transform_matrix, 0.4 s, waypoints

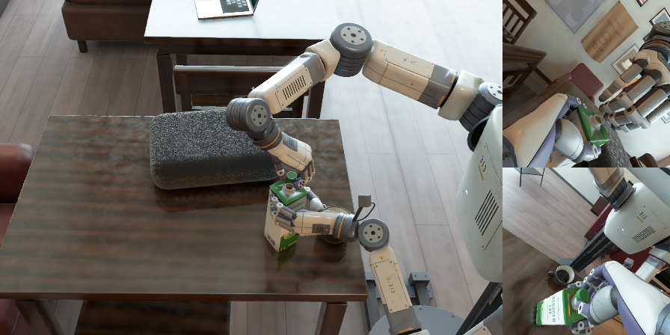R 503 -146 264, 0 0 -100, -100 5 0, 19, tips 15 29 123, 21 64 125, 3 61 125, -13 57 121, -28 60 109. L 508 -138 204, 48 -87 -9, -88 -48 0, 60, tips 15 -10 125, 21 -85 126, 4 -84 124, -13 -84 121, -27 -84 109. Camera 625 701 1209, -2 -68 -74, -100 1 2
right matrix: -0.054 -0.999 0.000 0.503 -0.999 0.054 0.000 -0.146 0.000 0.000 -1.000 0.264; gripper: 0.019; thumb: 0.015 0.029 0.123; index: 0.021 0.064 0.125; middle: 0.003 0.061 0.125; ring: -0.013 0.057 0.121; little: -0.028 0.060 0.109
left matrix: 0.045 -0.876 0.481 0.508 -0.076 -0.483 -0.872 -0.138 0.996 0.002 -0.088 0.204; gripper: 0.060; thumb: 0.015 -0.010 0.125; index: 0.021 -0.085 0.126; middle: 0.004 -0.084 0.124; ring: -0.013 -0.084 0.121; little: -0.027 -0.084 0.109

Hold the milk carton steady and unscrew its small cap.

right matrix: -0.327 -0.945 -0.007 0.485 -0.945 0.327 0.000 -0.184 0.002 0.007 -1.000 0.259; gripper: 0.004; thumb: 0.016 0.045 0.119; index: 0.021 0.053 0.122; middle: 0.005 0.055 0.123
left matrix: 0.044 -0.874 0.485 0.508 -0.081 -0.487 -0.870 -0.138 0.996 -0.001 -0.092 0.200; gripper: 0.061; thumb: 0.015 -0.007 0.125; index: 0.021 -0.087 0.126; middle: 0.004 -0.086 0.124; ring: -0.013 -0.086 0.121; little: -0.027 -0.085 0.109
